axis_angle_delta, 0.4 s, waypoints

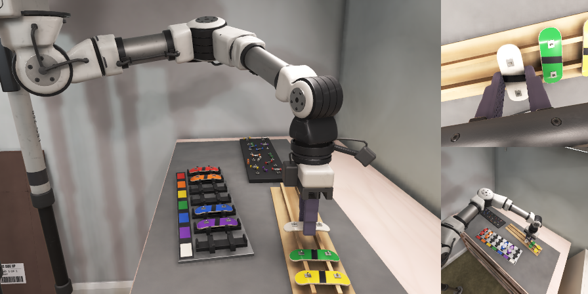R 723 -263 60, 0 -1 -100, -19 -98 1, 27. Base. Camera 500 -749 375, 13 94 -31, 99 -15 -2

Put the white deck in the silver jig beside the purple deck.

position: -7.7 1.2 2.6; rotation: 0.02 0.06 1.00 4.9; gripper: 2.2
base: 0.0 0.0 0.0
